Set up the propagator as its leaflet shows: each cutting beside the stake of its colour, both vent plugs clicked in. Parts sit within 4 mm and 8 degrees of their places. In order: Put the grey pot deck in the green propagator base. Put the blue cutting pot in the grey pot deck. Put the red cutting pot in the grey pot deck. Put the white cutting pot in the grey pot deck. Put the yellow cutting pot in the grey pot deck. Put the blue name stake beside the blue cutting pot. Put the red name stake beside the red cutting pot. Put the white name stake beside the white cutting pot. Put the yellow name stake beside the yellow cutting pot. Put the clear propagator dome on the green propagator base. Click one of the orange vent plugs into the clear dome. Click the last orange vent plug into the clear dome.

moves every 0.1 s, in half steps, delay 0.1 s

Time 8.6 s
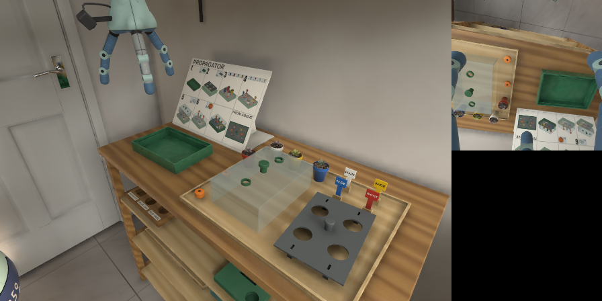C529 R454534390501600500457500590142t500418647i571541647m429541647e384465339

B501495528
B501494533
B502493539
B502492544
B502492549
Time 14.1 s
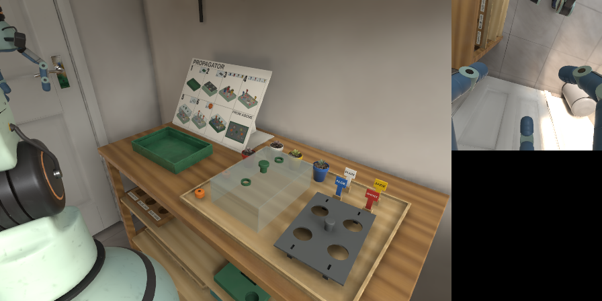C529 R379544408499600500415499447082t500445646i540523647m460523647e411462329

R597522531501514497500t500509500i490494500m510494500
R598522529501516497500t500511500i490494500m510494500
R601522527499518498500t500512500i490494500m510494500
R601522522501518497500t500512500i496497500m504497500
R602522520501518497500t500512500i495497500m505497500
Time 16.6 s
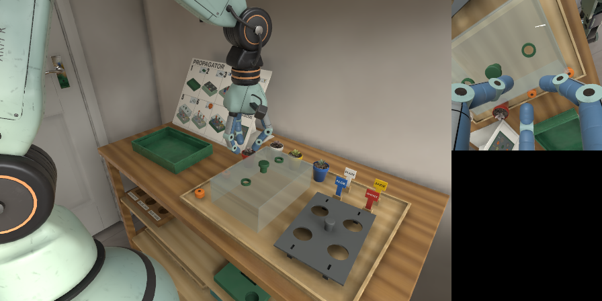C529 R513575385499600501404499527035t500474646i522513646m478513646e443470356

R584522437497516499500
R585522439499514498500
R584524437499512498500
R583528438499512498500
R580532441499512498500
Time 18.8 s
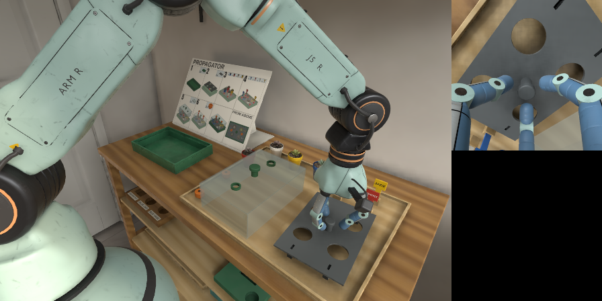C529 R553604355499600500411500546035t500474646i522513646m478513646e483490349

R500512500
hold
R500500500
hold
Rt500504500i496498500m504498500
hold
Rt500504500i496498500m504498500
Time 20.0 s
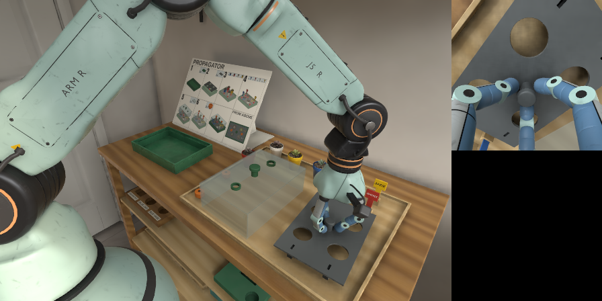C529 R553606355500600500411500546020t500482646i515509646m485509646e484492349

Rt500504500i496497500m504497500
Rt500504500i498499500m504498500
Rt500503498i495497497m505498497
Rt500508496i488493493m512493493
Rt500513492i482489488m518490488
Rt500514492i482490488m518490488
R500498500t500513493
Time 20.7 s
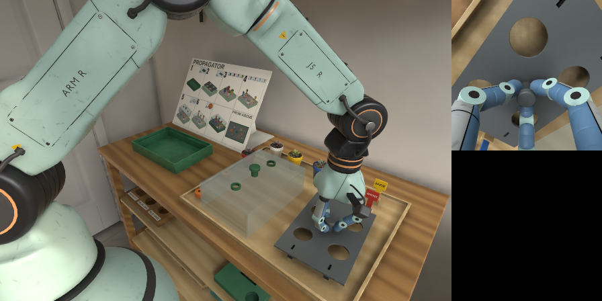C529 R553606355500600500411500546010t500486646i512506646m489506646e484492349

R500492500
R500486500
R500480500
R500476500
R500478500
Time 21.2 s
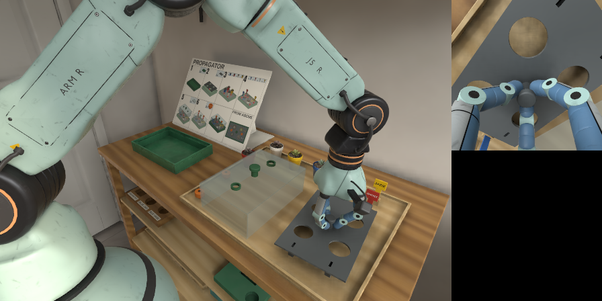C529 R553603355500600500411500546010t500486645i511506646m489506646e483490349

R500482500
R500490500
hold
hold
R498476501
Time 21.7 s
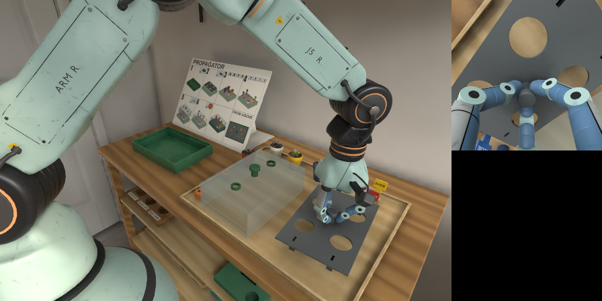C529 R553600355500600500411500546010t500486645i511506646m489506646e481489349

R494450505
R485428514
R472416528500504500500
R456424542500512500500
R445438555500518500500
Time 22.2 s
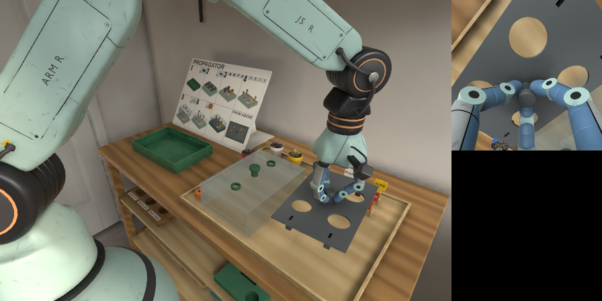C529 R550585359500600500412500548010t500487645i511506646m489506646e473482349

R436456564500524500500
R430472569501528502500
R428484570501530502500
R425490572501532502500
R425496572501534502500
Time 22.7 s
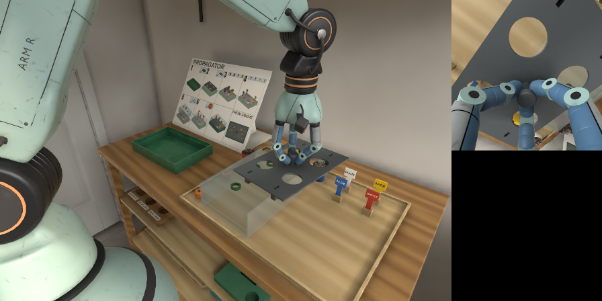C529 R532574376501600500425501567010t500487645i511506646m489506646e456474355

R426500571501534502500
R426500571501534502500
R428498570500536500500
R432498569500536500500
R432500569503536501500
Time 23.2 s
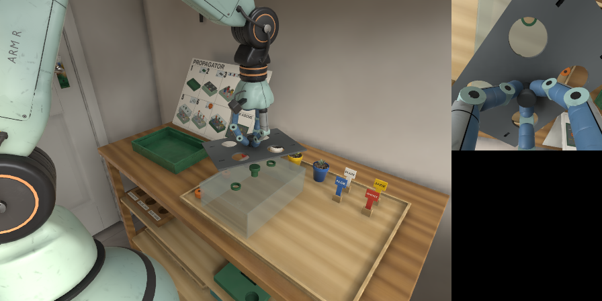C529 R510574398501600500454501589010t500487645i511506646m489506646e441471361

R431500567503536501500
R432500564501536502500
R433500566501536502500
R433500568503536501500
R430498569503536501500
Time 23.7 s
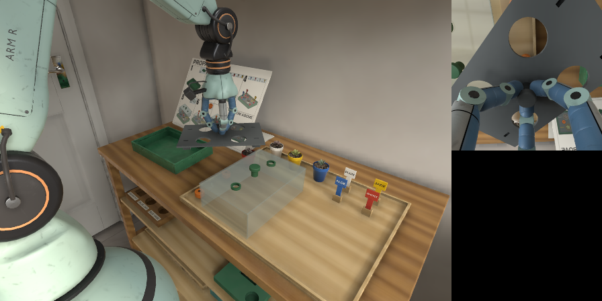C529 R493574415501600500484500599010t500487645i511506646m489506646e434471364

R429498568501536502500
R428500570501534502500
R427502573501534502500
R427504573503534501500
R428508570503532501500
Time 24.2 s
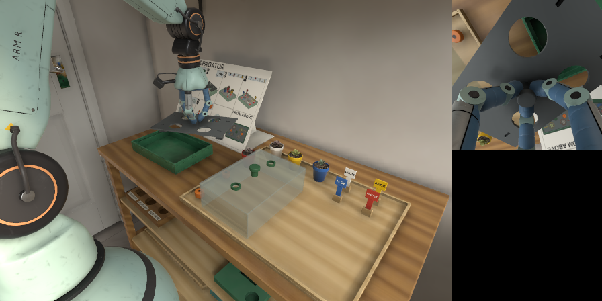C529 R471574437501600501521499598010t500487645i511506646m489506646e427474372

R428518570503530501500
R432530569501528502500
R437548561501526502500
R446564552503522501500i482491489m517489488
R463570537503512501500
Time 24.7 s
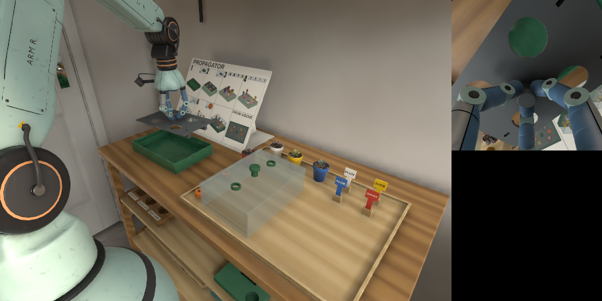C529 R452583455501600501547498588010t500487645i511506646m489506646e423482384

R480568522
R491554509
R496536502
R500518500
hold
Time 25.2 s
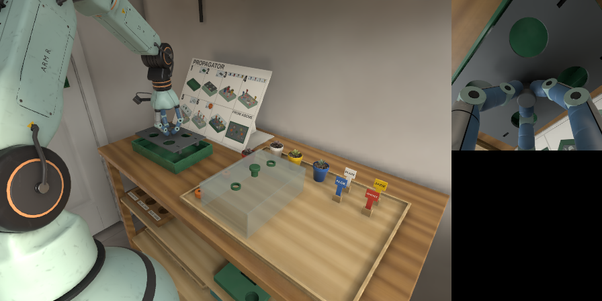C529 R447597460501600502549498587010t500486645i511506646m489506646e423487390

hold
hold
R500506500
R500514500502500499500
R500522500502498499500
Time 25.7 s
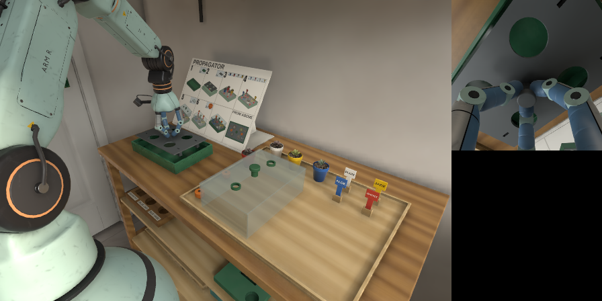C529 R448599460501600503549497587010t500486645i511506646m489506646e423488390

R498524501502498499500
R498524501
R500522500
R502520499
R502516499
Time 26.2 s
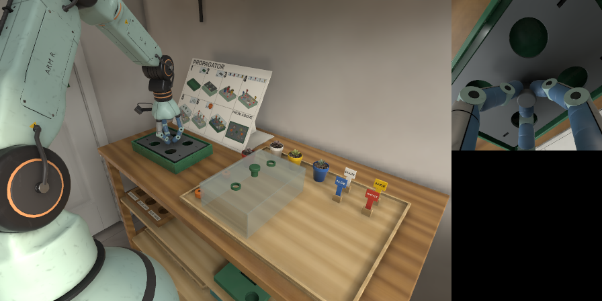C529 R447606460502600503549496587010t500486645i511506646m489506646e424490393

R500508500
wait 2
R500502500t500506497i491495495m509495495
Rt500499500i499500500m501500500
R500500500t500498500i502501500m498501500
Rt500496500i503502500m497502500
Rt500495500i506503500m495503500
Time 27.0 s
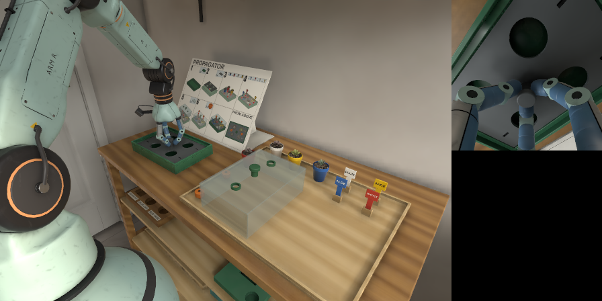C529 R447607460502600503549496587014t500484646i513507646m487507646e424491393

Rt500494500i506503500m494503500
Rt500497501m496502501
hold
hold
hold
R500478500t500494500i505503500m495503499
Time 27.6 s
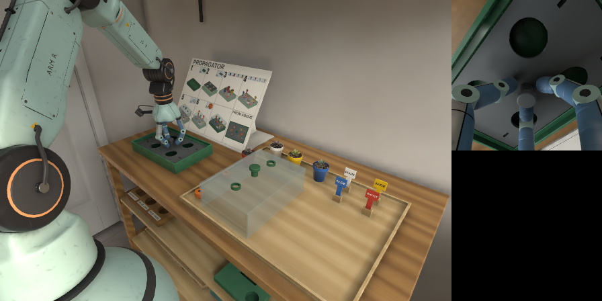C529 R447607460502600503549496587027t500479647i519511646m481510647e424491393

R504452498t500484500i513508500m487508499
R521432492m487508500
R539426484
R563440474500498500500
R580460468
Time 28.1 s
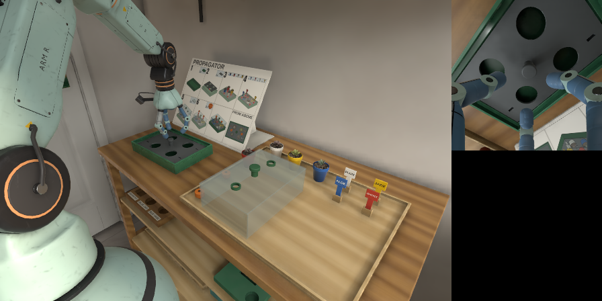C529 R454592457502600504548496587056t500463647i531518646m469518647e426483385

R589476464498496501500
R595486461
R595494461497496499500
R595496461497496499500
R593498462
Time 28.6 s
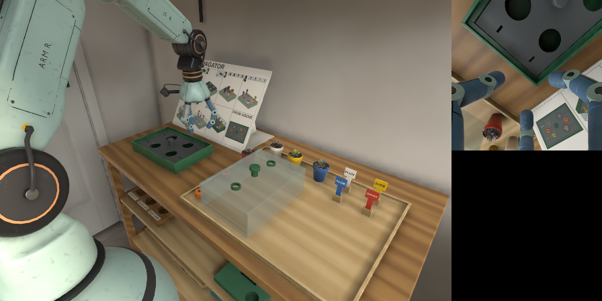C529 R479587447501600503545497589058t500463647i532519646m468518647e437482382

R595500461499496498500
R593502462499494498500
R595500461
R593500462498496501500
R593500462
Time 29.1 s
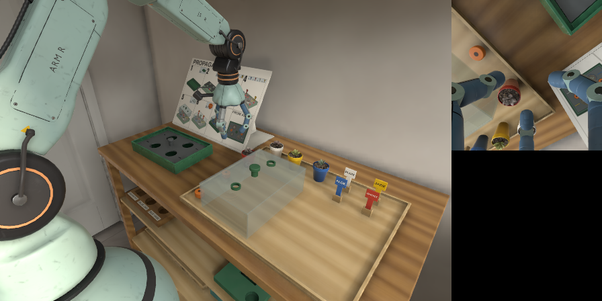C529 R505587435501600502542498591058t500463647i532519646m468518647e450486380

R595502461499496498500
R595502461499496498500
R593500462497496499500
R595500463497496499500
R597502462500496500500
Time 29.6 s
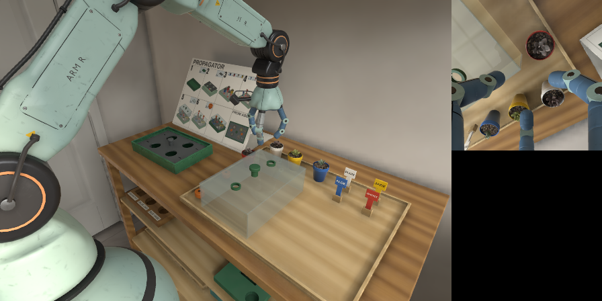C529 R529587425500600501538499592058t500463647i532519646m468518647e463491378

R595504461500496500500
R592506460
R591510463499498498500
R580514468499498498500
R569518472499498498500
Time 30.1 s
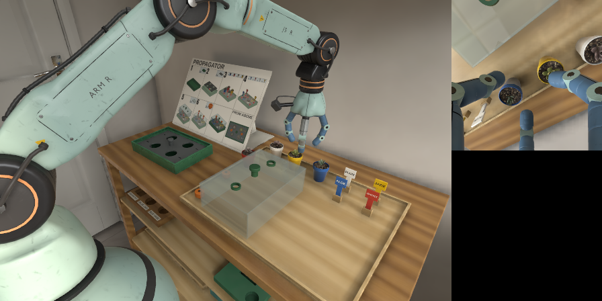C529 R557588414499600500535500594058t500463647i532519646m468518647e484507374

R546520481
R526522489
R511514495
hold
hold
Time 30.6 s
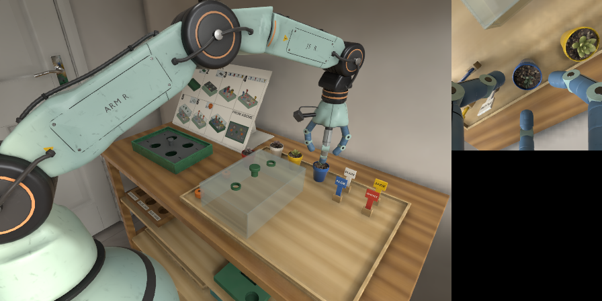C529 R566593410500600500535500594058t500463647i532519646m468518647e489513372

hold
R501514502
R499530503
R499540503
R500542500
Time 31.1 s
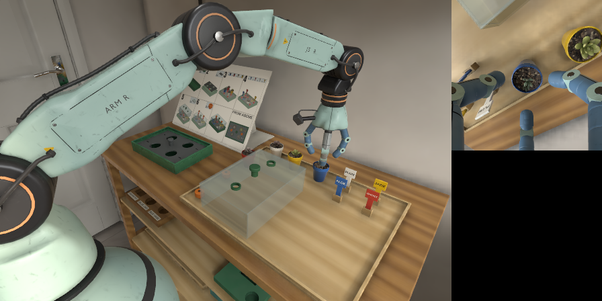C529 R566596410500600500535500594058t500463647i532519646m468518647e489514373

R500534500
R500524500
R500512500
R500504500
hold
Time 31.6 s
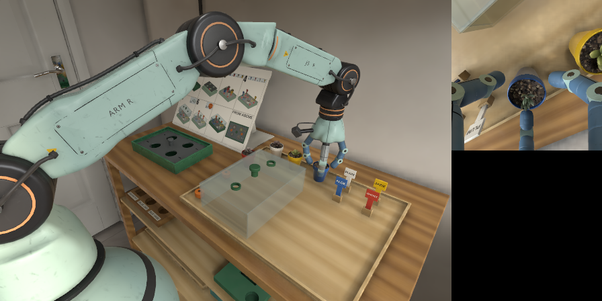C529 R566604410500600500535500594058t500463647i532519646m468518647e491517374

hold
Rt500505500i496498500m505497500
hold
Rt500505500
Rt500505500i497498500m505497500
Rt500505500i497498500m505497500
Rt500505500i497498500m505497500
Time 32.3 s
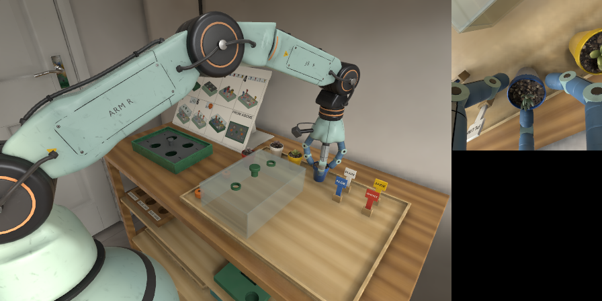C529 R566604410500600500535500594047t500469647i528516646m473515647e491517374

Rt500501500i497498501m501500500
Rt500502499i499499500m503498499
Rt500506498i494496498m508495497
Rt500510497i490494496m512492495
R500498500t500511496i488493495m513492494
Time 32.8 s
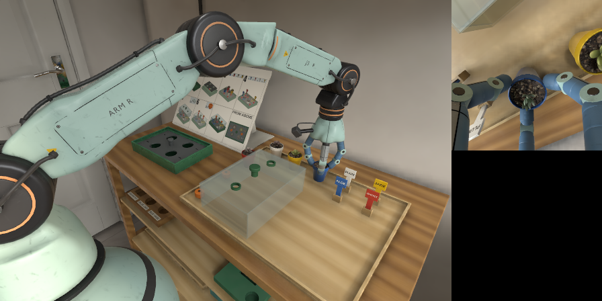C529 R566604410500600500535500594041t500472647i526515647m476514647e491517374

R500490500
R500482500
R500478500m512492495
R500478500
R500480500
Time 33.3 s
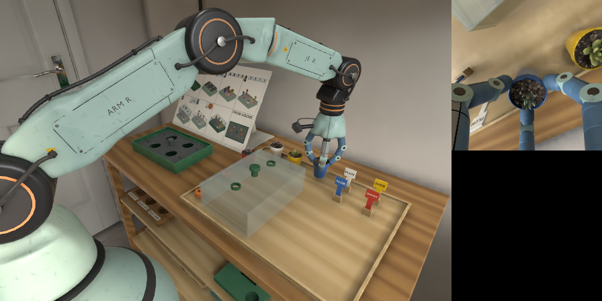C529 R566599410500600500535500594040t500473646i525515646m477514646e490516373

R500486500
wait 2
R500500500
hold
R498486501
R495464503
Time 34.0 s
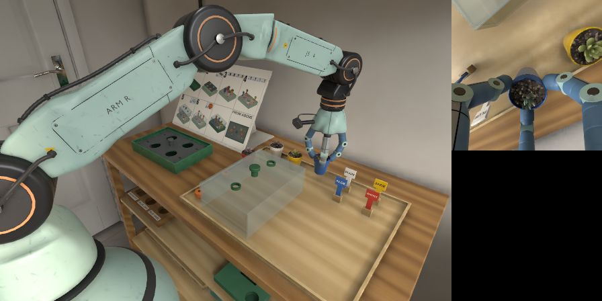C529 R566597410500600500535500594040t500473646i525515646m477514646e489514373

R477444507
R453432517501498502500
R430436526501496502500
R415454532500496500500
R405470535498494501500
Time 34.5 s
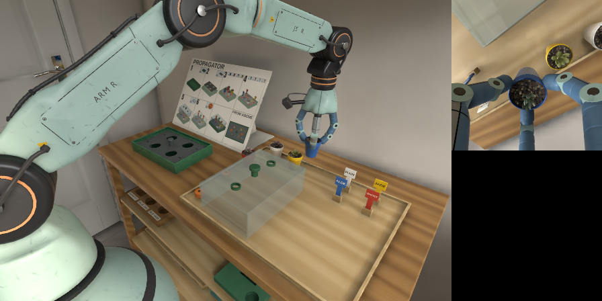C529 R554582415500600500533500594040t500473646i525515646m477514646e477499374

R402482537498492501500
R400490537499492503500
R402496537499494503500
R402498537500492500500t500509497i488494495m511491495
R400498537500492500500
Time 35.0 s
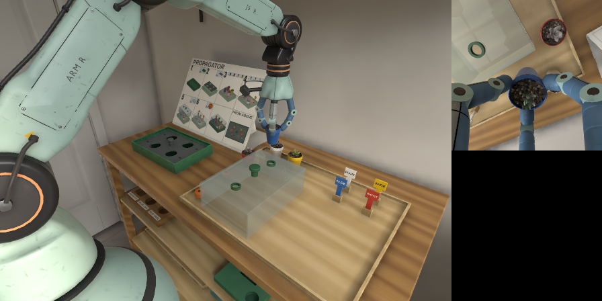C529 R526579425500600500527500596040t500473646i525515646m477514646e458487377

R401498535499492503500
R402500537499490503500
R400500537499490503500
R398498538499490503500
R400498537501490502500
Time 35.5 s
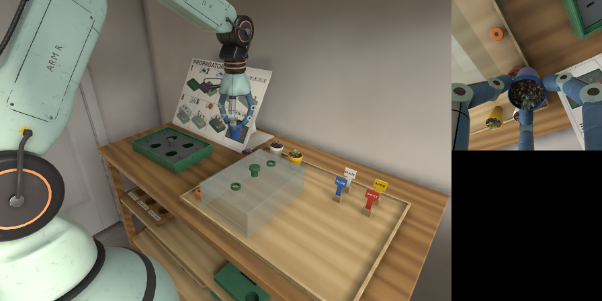C529 R502579434500600499519501598039t500472646i525515646m476513646e446482378

R402500537501492502500
R402500537499492503500
R402500537498490501500
R400500537500492500500
R402500537501492502500
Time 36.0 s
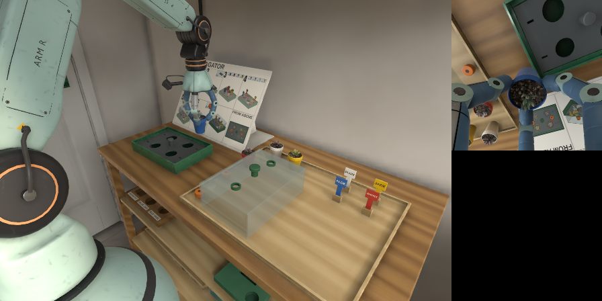C529 R471579446500600498509502600040t500472646i525515646m476513646e430479379

R404504536501492502500
R402510537501492502500
R405520535499494503500
R409534533499494503500t500510496i490493496m512493495
R422548528
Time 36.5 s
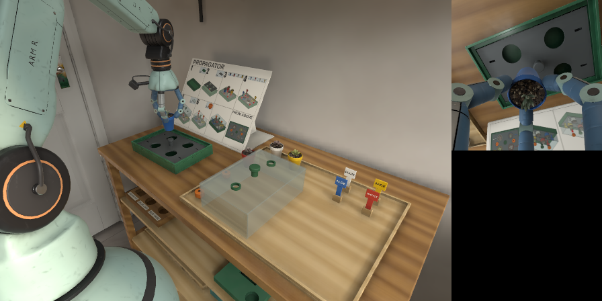C529 R447581455499600498503502600040t500472646i525515646m476513646e422481382

R444558522501498502500
R466556513
R485546505
R496528502
hold
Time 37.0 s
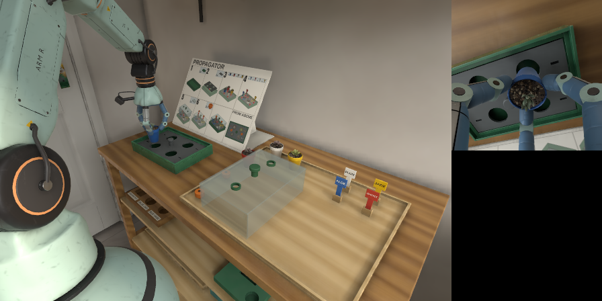C529 R433595460499600498501502600040t500472646i525514646m477513646e418487390

R500502500
hold
hold
R498504501501500497500
R497510499503500496500
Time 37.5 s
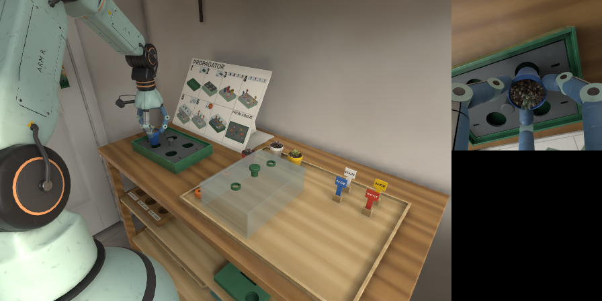C529 R433597460499600498501502600040t500472646i525514646m477513646e418487390

R499516498501500497500
R500518500
R500522500
R500526500
R500524500
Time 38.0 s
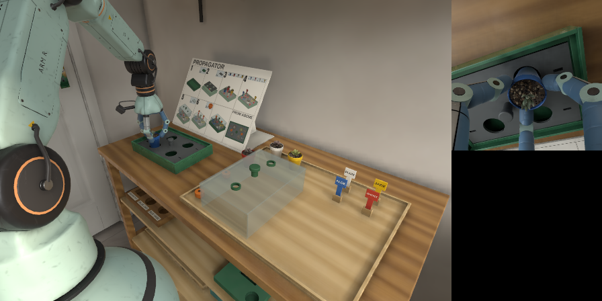C529 R433602460500600499501501600040t500472646i525514646m477513646e417489392

R500516500
hold
R500502500
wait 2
Rt500507498i492495497m508494497
Rt500503499i497498499m503498499
Rt500499500i501500500m499501500
Rt500497500i503502500m497502500
Rt500496500i503502500m497502500
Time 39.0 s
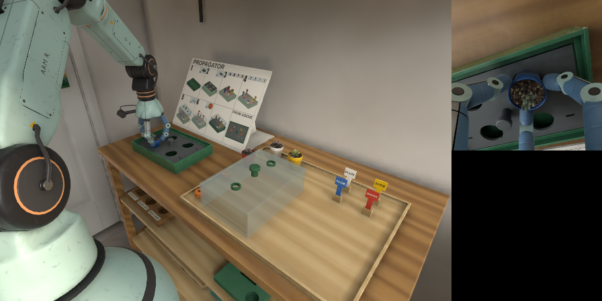C529 R433605460500600499501501600043t500471646i527515646m475514647e417490393

R500500500
Rt500498500m497502500
Rt500498500
hold
Ri500500501
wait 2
R500476500t500497500i503502500m497502500
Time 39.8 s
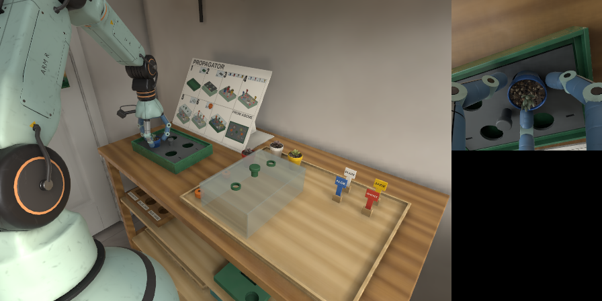C529 R433605460500600499501501600051t500466646i529517647m471517647e417490393

R504452498
R526440489500504500500
R552444483500508500500
R575458475500514500500
R589478468500516500500
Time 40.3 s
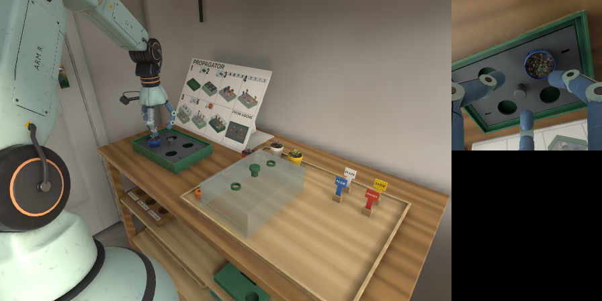C529 R440592458500600500505500600058t500463646i532519647m468519647e419485387

R597490466500518500500
R595494467500522500500
R597498466499524498500
R599500465499522498500
R599500465499522498500
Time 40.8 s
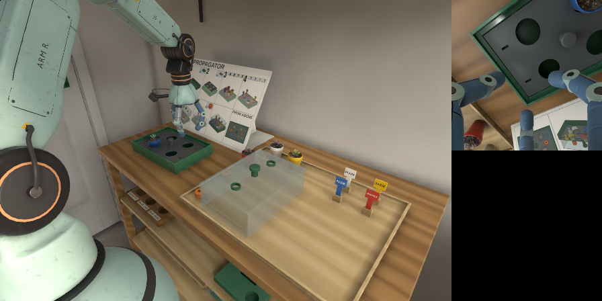C529 R467590448500600500525500597058t500463646i532519647m468519647e430482383

R599500465499524498500
R597500466500524500500
R595502467500522500500
R597502466499520498500
R595504465501516497500
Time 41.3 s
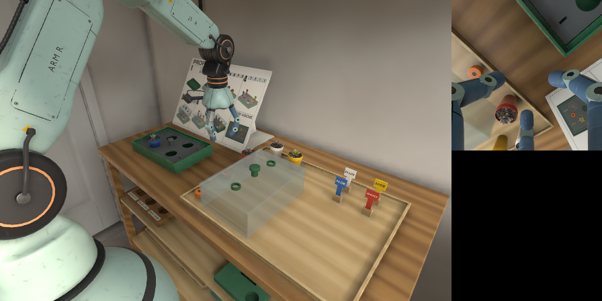C529 R494590438499600500545501589058t500463646i532519647m468519647e443484382

R585506468501514497500
R572508474500512500500
R552510483
R533512490
R515508495
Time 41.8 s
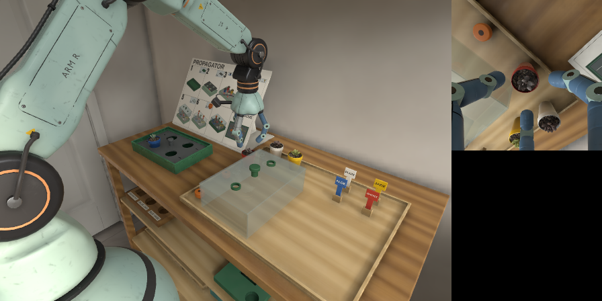C529 R515592431499600500554500584058t500463646i532519647m468519647e456489381

hold
R500500500
hold
R500504500
R500516500
R501528502
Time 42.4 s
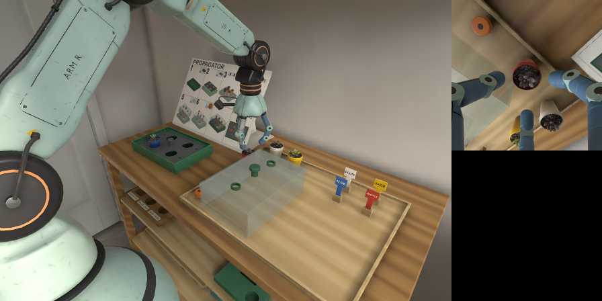C529 R515593431500600500554500584058t500463646i532519647m468519647e456490381

R500538500
R500542500
R500534500
R500524500
R500512500
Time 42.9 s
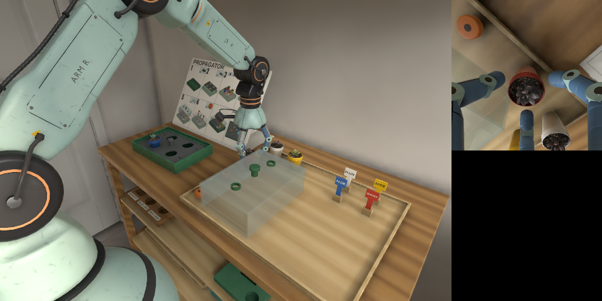C529 R515603431500600500554500584058t500463646i532519647m468519647e459494384

hold
R500500500
hold
Rt500505500i496497500m504497500
hold
Rt500505500i496497500m504497500
Rt500505500i495498500m504498500
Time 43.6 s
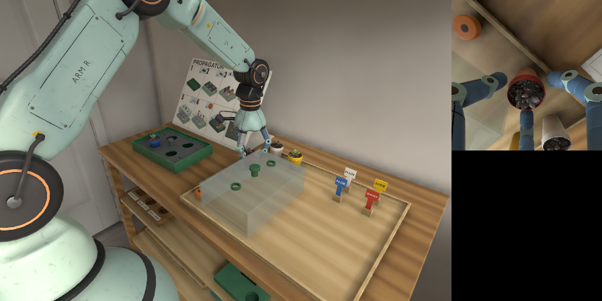C529 R515604431500600500554500584051t500467646i530517647m471517647e459494384

Rt500505500i495498500m504498500
Rt500505500i495498500m504498500
Rt500502500i498499500m504498500
Rt500502499i496497498m504498498
Rt500506498i491495497m508495497
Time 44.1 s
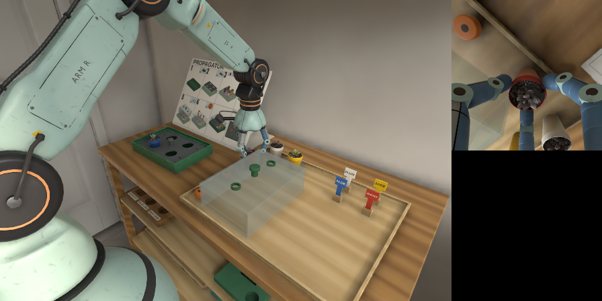C529 R515604431500600500554500584042t500472647i525515647m475515647e459494384

Rt500510496i487492494m513493494
Rm512493495
R500494500i488493495
R500486500
R500480500
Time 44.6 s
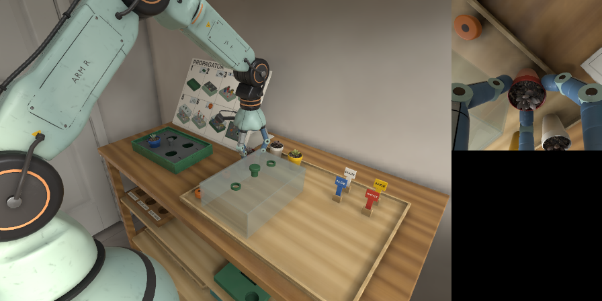C529 R515603431500600500554500584040t500473646i524514646m475514646e459493384

R500476500
R500478500
R500482500
hold
hold
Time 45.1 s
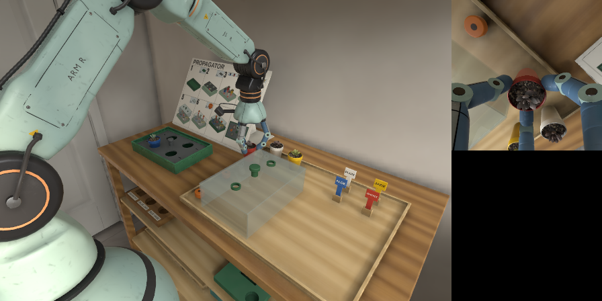C529 R515598431500600500554500584040t500473646i524514646m475514646e458492383

hold
R487484509
R467470519
R445470533499498498500
R425478547500496500500
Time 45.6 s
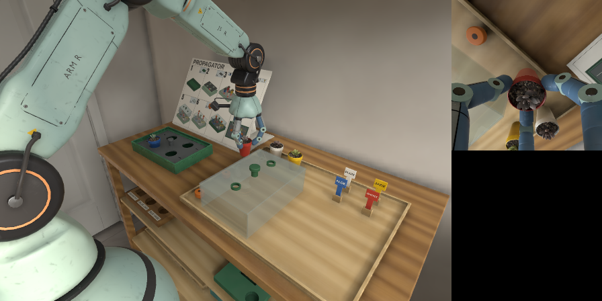C529 R510594434500600500553500585040t500473646i524514646m475514646e455490382

R415486553498494501500
R413492553498494501500
R413496553501494502500
R413498553501492502500
R414498555499492503500
